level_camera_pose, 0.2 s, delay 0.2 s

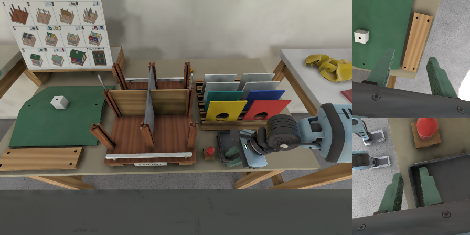R 194 527 179, -37 93 -2, -2 1 100, 26. L -410 213 245, -1 100 -1, 2 -1 -100, 50. Base. Head 0 56. Camera 1316, 0 82 57, 100 0 0
R548632295463593498498501600026 L397553311499600499502499400050 B500500500 E500500

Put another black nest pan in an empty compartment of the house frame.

R548632295462593498498501600000
